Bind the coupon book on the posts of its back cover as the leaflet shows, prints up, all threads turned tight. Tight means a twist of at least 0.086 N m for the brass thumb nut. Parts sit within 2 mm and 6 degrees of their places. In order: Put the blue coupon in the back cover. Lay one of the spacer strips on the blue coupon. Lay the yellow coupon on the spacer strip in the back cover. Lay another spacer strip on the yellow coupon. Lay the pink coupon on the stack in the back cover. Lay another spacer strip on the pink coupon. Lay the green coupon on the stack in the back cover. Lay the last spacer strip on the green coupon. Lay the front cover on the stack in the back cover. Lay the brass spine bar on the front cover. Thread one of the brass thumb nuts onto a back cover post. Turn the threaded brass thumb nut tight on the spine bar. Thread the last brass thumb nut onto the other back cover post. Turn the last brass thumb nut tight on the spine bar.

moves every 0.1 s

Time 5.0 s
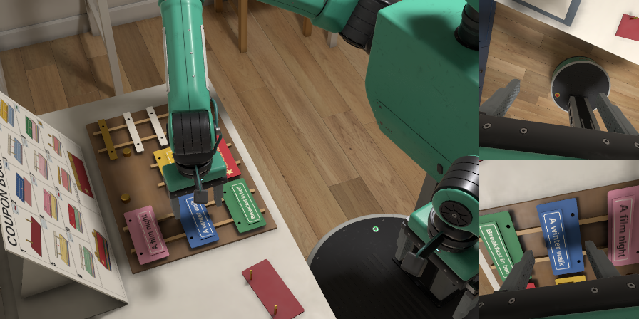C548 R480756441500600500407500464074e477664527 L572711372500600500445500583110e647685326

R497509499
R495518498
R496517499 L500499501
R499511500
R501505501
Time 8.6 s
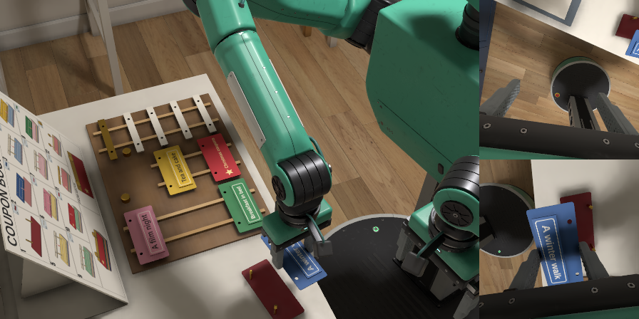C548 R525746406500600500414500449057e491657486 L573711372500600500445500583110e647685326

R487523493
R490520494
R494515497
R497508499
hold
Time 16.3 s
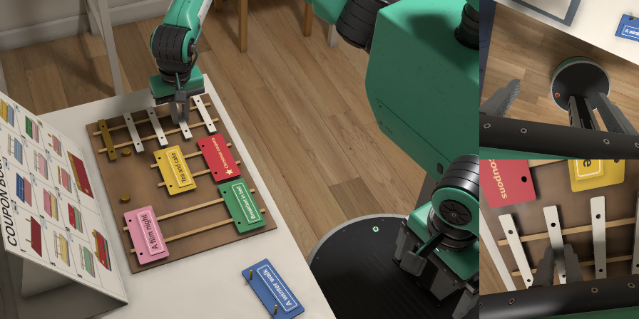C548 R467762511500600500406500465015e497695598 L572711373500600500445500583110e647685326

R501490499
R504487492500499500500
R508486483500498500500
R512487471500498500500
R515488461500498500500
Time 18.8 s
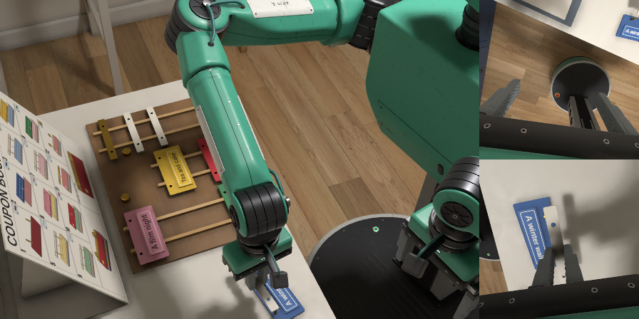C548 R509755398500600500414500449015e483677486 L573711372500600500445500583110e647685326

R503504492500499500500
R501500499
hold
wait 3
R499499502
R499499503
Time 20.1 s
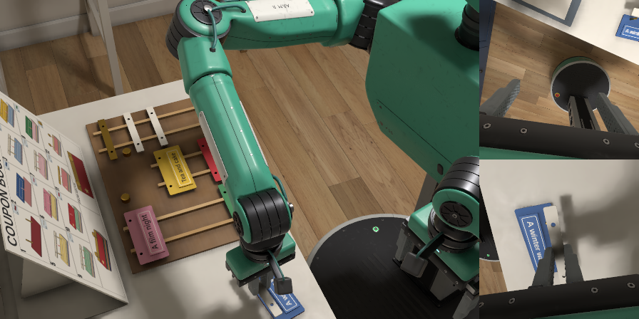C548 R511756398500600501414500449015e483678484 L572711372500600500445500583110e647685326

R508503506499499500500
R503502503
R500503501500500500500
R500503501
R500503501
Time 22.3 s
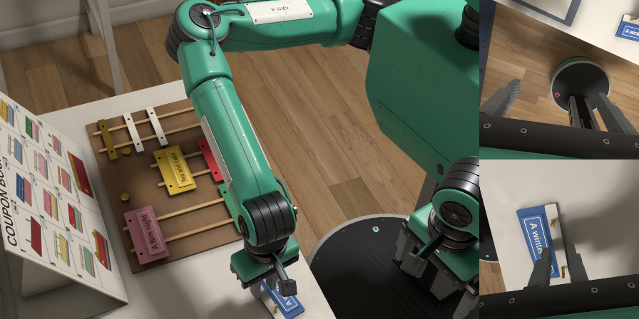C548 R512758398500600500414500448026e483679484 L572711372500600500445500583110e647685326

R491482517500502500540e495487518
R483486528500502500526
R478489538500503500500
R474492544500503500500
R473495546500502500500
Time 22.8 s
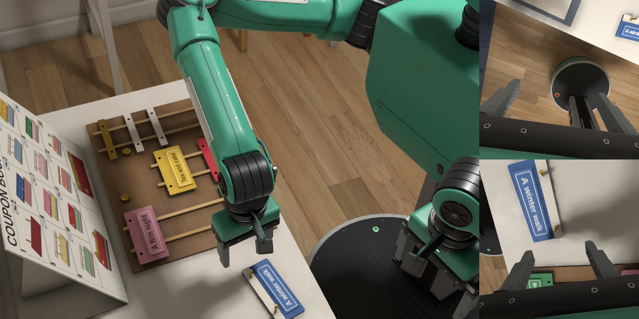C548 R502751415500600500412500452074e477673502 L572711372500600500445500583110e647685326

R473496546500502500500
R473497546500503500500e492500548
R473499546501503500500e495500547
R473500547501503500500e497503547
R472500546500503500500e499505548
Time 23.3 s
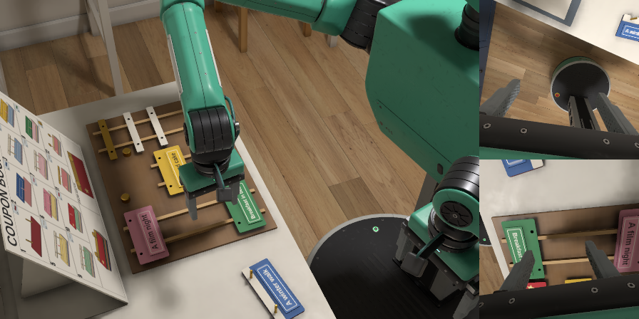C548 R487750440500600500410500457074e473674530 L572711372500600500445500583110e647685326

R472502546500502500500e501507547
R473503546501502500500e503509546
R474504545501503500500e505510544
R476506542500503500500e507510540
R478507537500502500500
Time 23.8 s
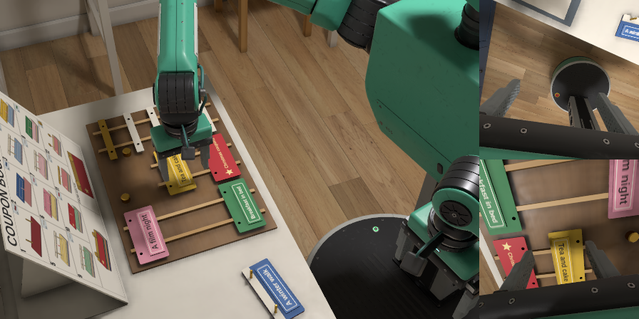C548 R472753465500600500408500461074e476678556 L572711373500600500445500583110e647685326

R484509528501502500500
R490510518501503500500
R495506508
R499501502
hold
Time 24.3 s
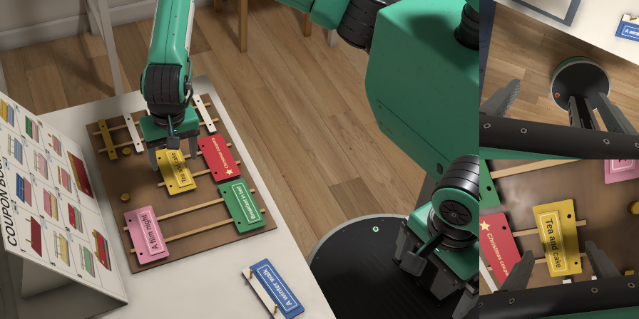C548 R466756473500600500407500464074e478682564 L572711372500600500445500583110e647685326

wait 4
R502499500
hold
R501499500
hold
hold
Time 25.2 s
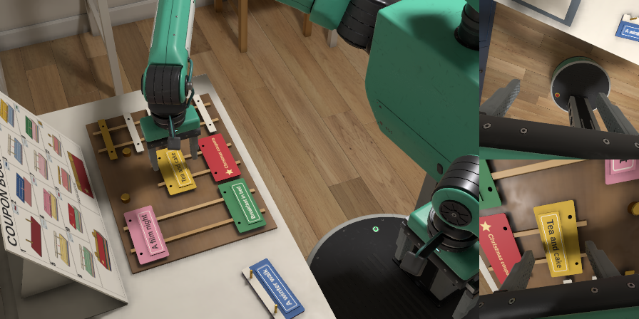C548 R467756473500600500407500464074e478682564 L572711373500600500445500583110e647685326

R499507500
R498515500
R499515501
R500510501
R501505500
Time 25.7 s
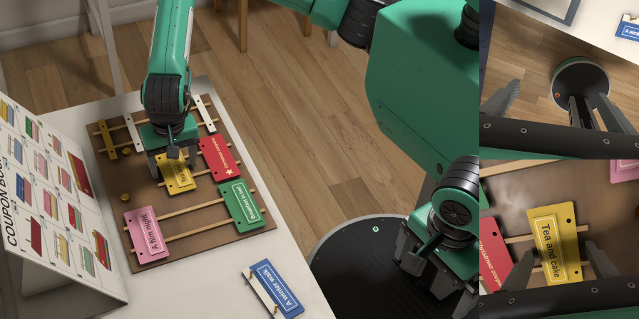C548 R466763473500600500407500464074e477684563 L572711373500600500445500583110e647685326

hold
R501500501
R501500501500500500474
hold
hold
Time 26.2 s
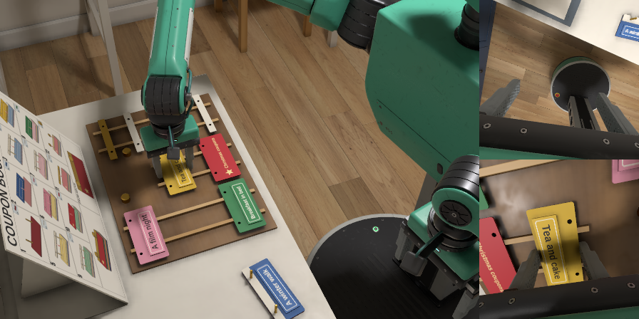C548 R466763473500600500407500464057e477685563 L572711373500600500445500583110e647685326

hold
R501498500
R501494500
R501489500
R506486494499499500500e500491495
R512485487500498500500
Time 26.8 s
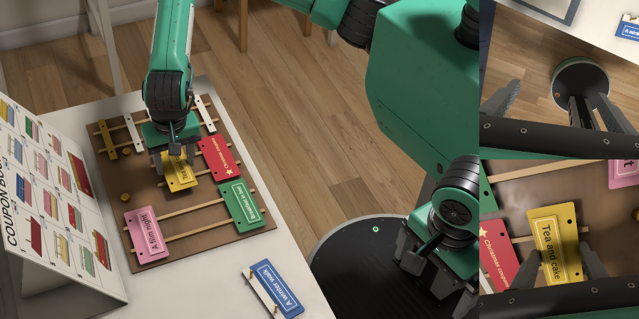C548 R468759471500600500407500463057e477683562 L572710373500600500445500583110e647685326

R519485476500497501500
R526487467500497500500
R531490461500498500500
R533492459500498500500e494489455
R534493459500497500500e496490453
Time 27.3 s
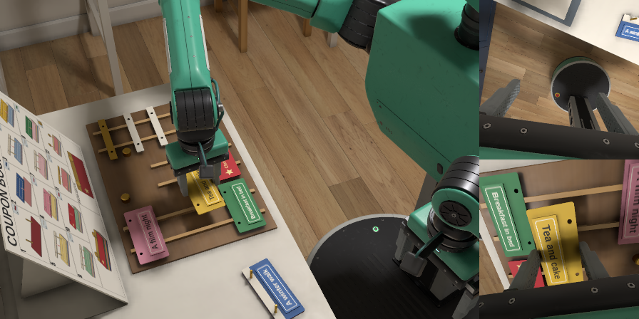C548 R483753451500600501409500459057e474677543 L572711372500600500445500583110e647685326

R533494459499497500500e499491452
R533497459499497500500e501493451
R534497459
R534498459500498500500
R533499459499497500500
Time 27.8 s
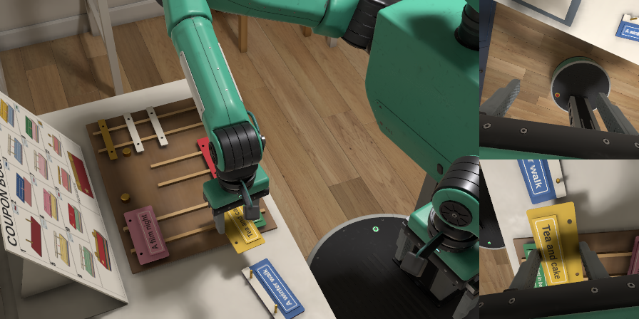C548 R502752427500600501411500454057e475673516 L572711372500600500445500583110e647685326

R533500459499497500500e511500449
R533502460499497500500e514499450
R530503462499497500500
R526505467499498500500
R520508476499498500500
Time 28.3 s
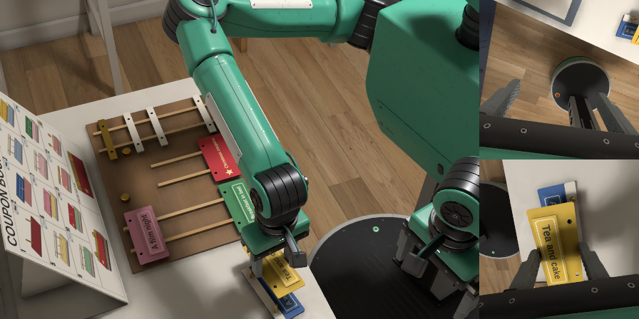C548 R518754406500600500413500450057e482674490 L572711372500600500445500583110e647685326

R513509485500497500500
R506505494
hold
R500499502499500500500
hold
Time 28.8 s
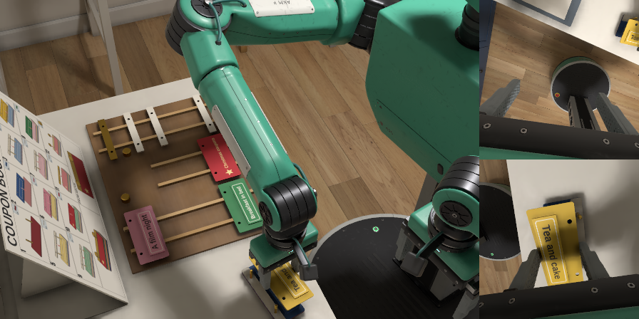C548 R520756403500600500415500448057e483676485 L572711372500600500445500583110e647685326

R499499500
R494500497
R489502495
R492503497
R497503500
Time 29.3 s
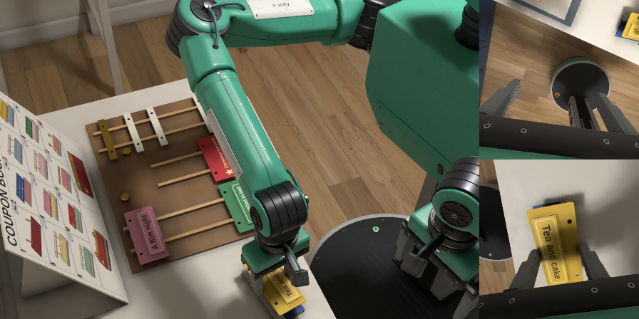C548 R517757401500600500415500448057e483677485 L572711372500600500445500583110e647685326

R500503502
R501502502
R501503501
R500504501
R500508502
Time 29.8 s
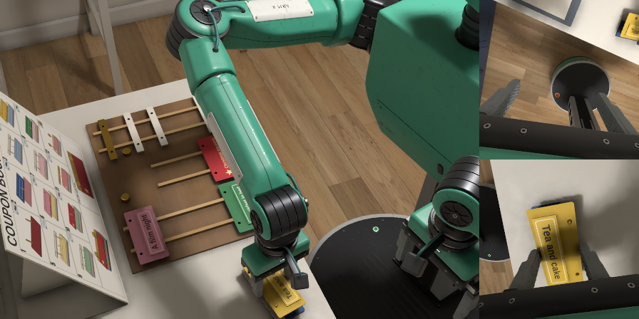C548 R517760401500600500415500448057e483678484 L572711372500600500445500583110e647685326

R500511502
R501510501
R501506501
R500502501
hold
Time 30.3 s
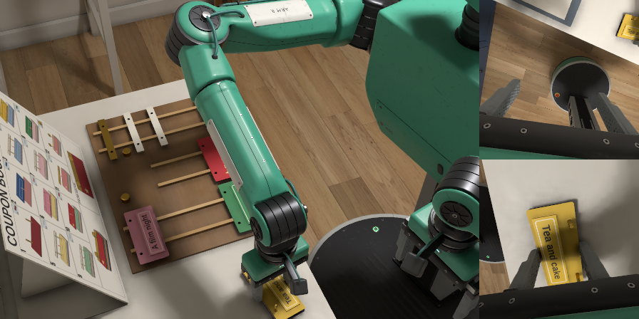C548 R517764401500600500415500448057e483681483 L572711372500600500445500583110e647685326

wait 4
R500499502
hold
hold
hold
R500499501500500500510
R500499501500500500508
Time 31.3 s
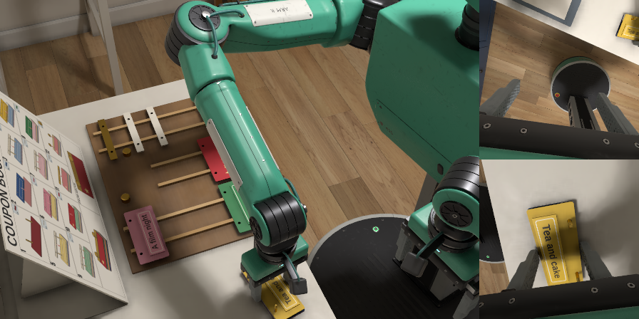C548 R517764401500600500415500448067e483681484 L572711372500600500445500583110e647685326

hold
hold
R501492502
R501478502
R499473506500501500465
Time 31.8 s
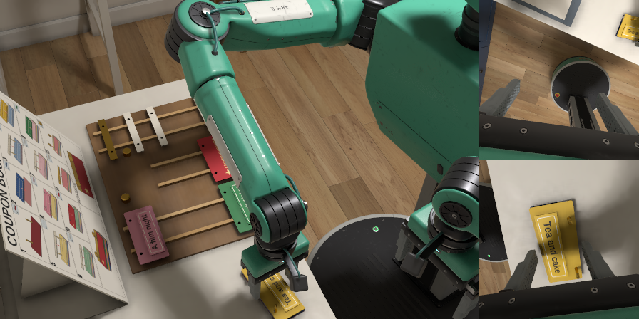C548 R517760401500600500415500448065e483679484 L572711372500600500445500583110e647685326

R496479514
R493486524500502500500e493489522
R489489536e489489534
R487491544500502500500e487492542
R486493549500502500500e487495546
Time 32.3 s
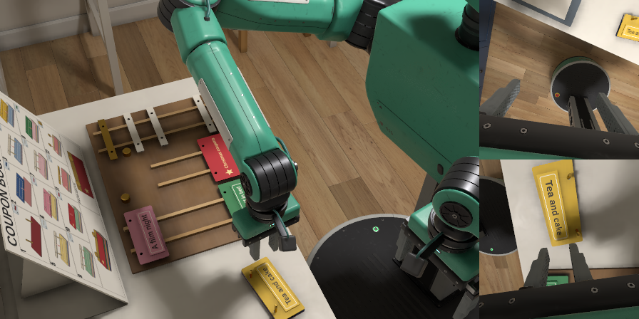C548 R512752416500600500413500451030e478672500 L572711372500600500445500583110e647685326

R485495550500502500500e489496549
R485496550500502499500e492497550
R485497550501502499500e494501550
R485498551501502500500e496503552
R485498551501502500500e499504553
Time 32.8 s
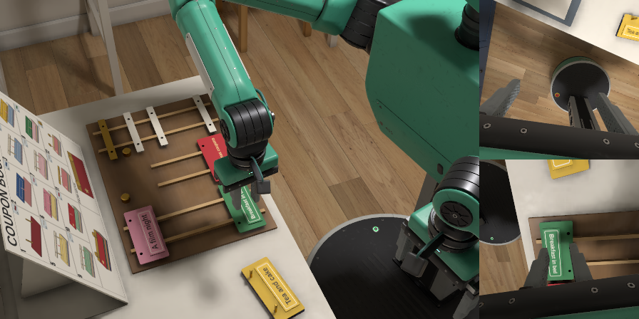C548 R504750444500600500411500454030e474671529 L572711372500600500445500583110e647685326

R485498551500502500500e502506555
R485500551500502500500e505509556
R485500550501502500500e508511555
R485501550501502500500e512513555
R486501550501502500500e516514555
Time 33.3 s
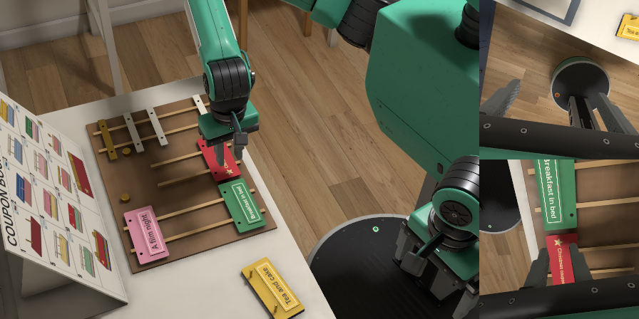C548 R495750472500600500409500458030e478676562 L572711372500600500445500583110e647685326

R486501550501502500500
R485502549500502500500
R485503549500502500500
R485504550501502500500
R486505547501502500500
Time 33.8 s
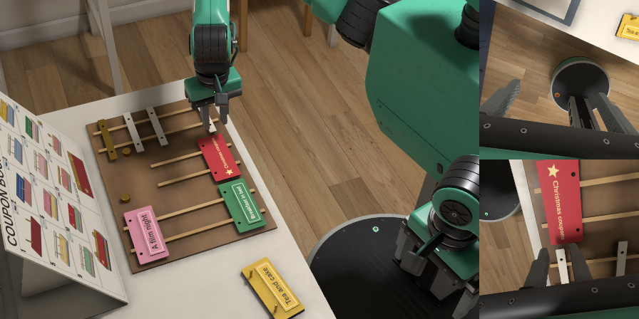C548 R486752499500600499408500461030e493689592 L572710373500600500445500583110e647685326

R487506543501502500500
R489507535501502501500
R492508525501502501500
R496506514
R499502506
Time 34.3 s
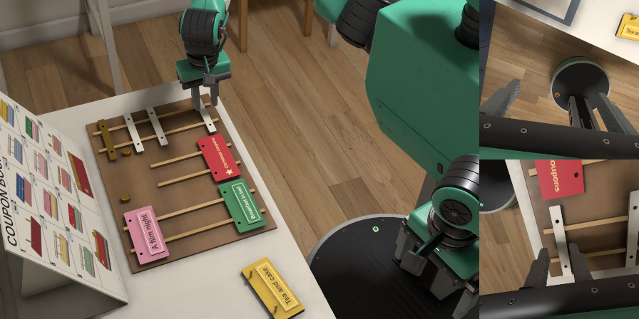C548 R481756516500600500407500464030e505700606 L572710373500600500445500583110e647685326

R500500501
hold
R501499500
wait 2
R502499499
hold
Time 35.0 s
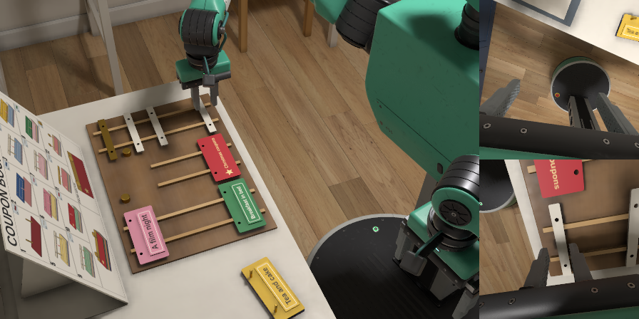C548 R481756516500600500407500464030e505700606 L572711373500600500445500583110e647685326

R501499500
hold
hold
R499507501
R497515501
R497514501
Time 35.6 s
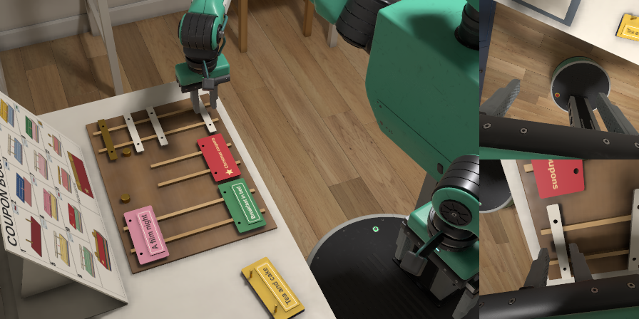C548 R480760516500600500407500464030e505700606 L572711373500600500445500583110e647685326

R500509501
R501505500
R501503500
hold
hold
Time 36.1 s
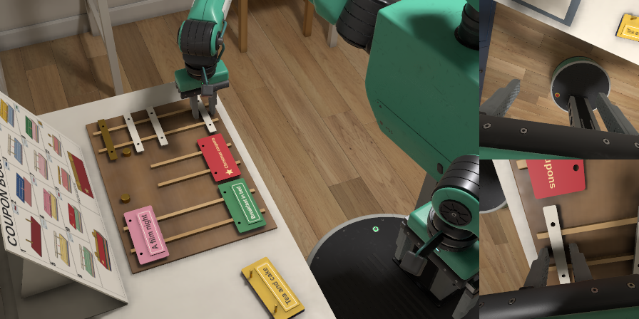C548 R480763516500600500407500464030e505700606 L572711373500600500445500583110e647685326

R501499501500500500478
hold
hold
hold
R501498500
R501494500
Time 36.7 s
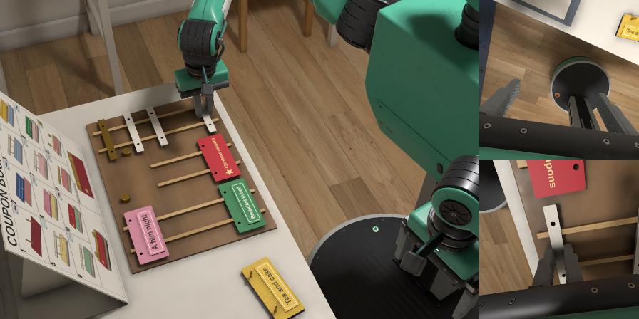C548 R480763516500600500407500464015e505701606 L572711373500600500445500583110e647685326

R501490499
R503487492500499500500e493491493
R506486482e485483486
R508487469500498500500
R511488459500498500500
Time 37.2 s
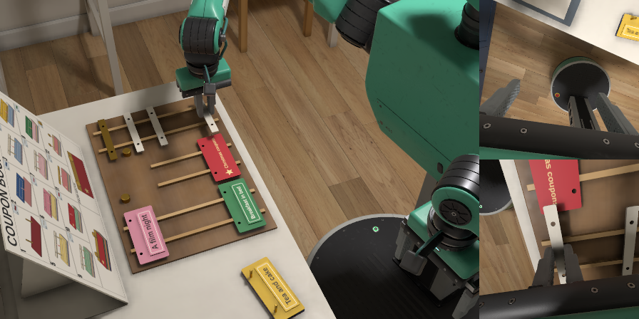C548 R482756508500600500407500462015e499694599 L572710373500600499445500583110e647685326

R513490453500498500500
R514492450499498500500
R514494450499498500500e471475447
R513495450499498500500e475476444
R513495449499498500500
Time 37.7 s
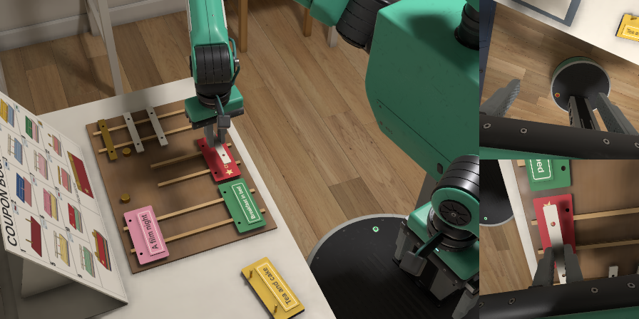C548 R488753484500600501409500459015e482680572 L572711373500600499445500583110e647685326

R513496449499498500500
R514497449499498500500
R513497449499498500500e489490442
R513498450500498500500e493490442
R513498449499498500500e496494443
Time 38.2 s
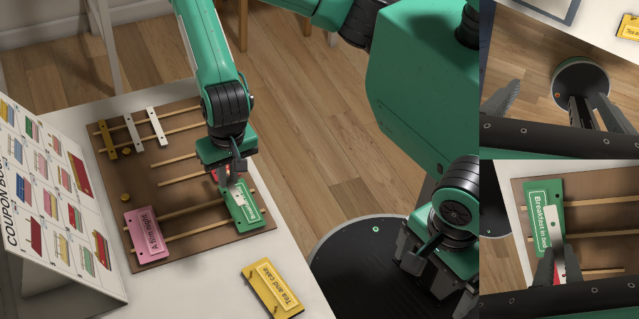C548 R496751452500600501410500455015e474673539 L572711372500600500445500583110e647685326

R514499449499498500500e499498444
R513499450499498500500e503498445
R513500450499498501500e505501447
R513500450499498501500e507505448
R513501450499498500500e510506449
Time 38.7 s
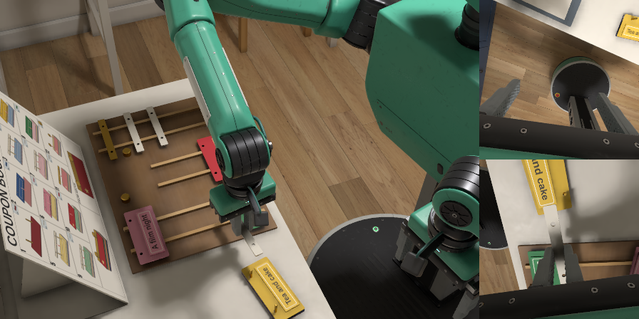C548 R503752423500600501412500452015e476672509 L572711372500600500445500583110e647685326

R512502451499498500500
R511504454499498500500
R510505460499498500500
R508507471
R505507481499498501500
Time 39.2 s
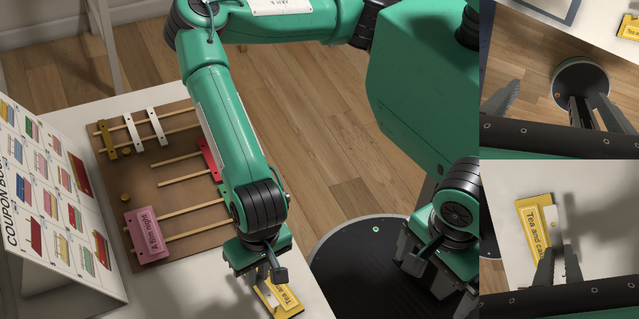C548 R510755399500600501414501449015e483677486 L572711372500600500445500583110e647685326

R502504492
hold
hold
hold
R500499501
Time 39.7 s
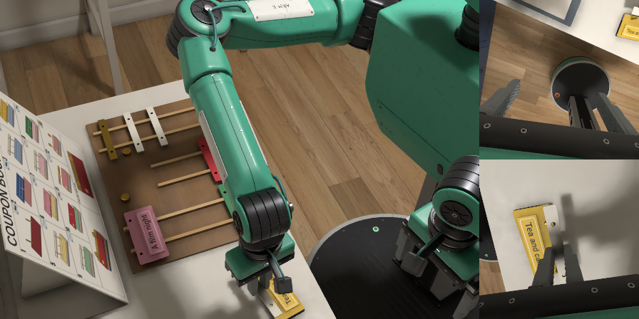C548 R510756397500600500415500448015e483678484 L572711372500600500445500583110e647685326

R499499501
hold
hold
hold
R505501506
R509503509
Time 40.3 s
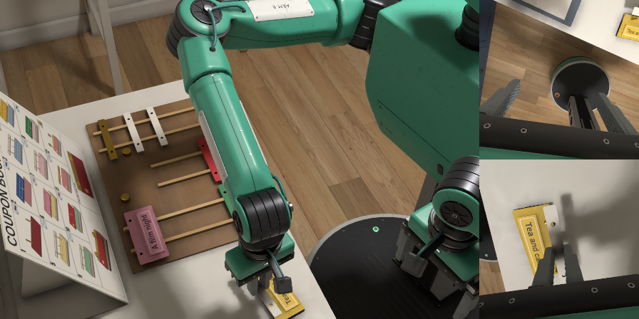C548 R511756398500600500415500448015e483678484 L572711372500600500445500583110e647685326

R507503506
R502503503
R500503501
R500502501
R501503501
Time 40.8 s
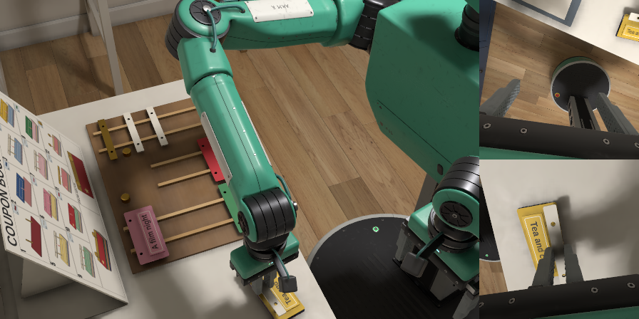C548 R512758399500600500415500448015e483679484 L572711372500600500445500583110e647685326

R501504502
R500506502
R500508502
R500508501
R501508501
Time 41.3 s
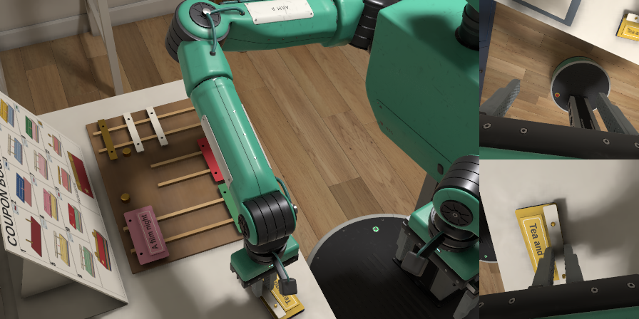C548 R512761399499600500415499448015e483680484 L573710373500600500445500583110e647685326

R501509501
hold
hold
hold
hold
